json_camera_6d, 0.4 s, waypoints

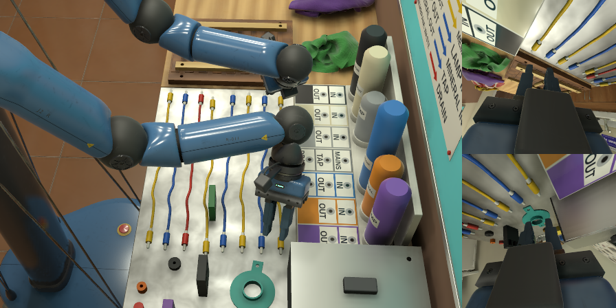R 90 154 1170, -12 93 35, 92 24 -32, 24. L 114 -164 1413, -7 9 99, -95 30 -9, 24. Base. Camera 1111, -2 -61 -79
{"right": {"position": [0.090, 0.154, 1.170], "rotation": [0.384, -0.287, 0.878, 0.916, 0.240, -0.322], "gripper": 0.024}, "left": {"position": [0.114, -0.164, 1.413], "rotation": [0.304, 0.950, -0.067, -0.950, 0.297, -0.095], "gripper": 0.024}, "base": [0.000, 0.000, 0.000]}

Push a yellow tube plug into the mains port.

{"right": {"position": [0.105, 0.158, 1.210], "rotation": [0.050, -0.216, 0.975, 0.998, 0.032, -0.045], "gripper": 0.024}, "left": {"position": [0.125, -0.155, 1.451], "rotation": [-0.025, 0.999, 0.046, -0.999, -0.027, 0.040], "gripper": 0.024}, "base": [0.000, 0.000, 0.000]}
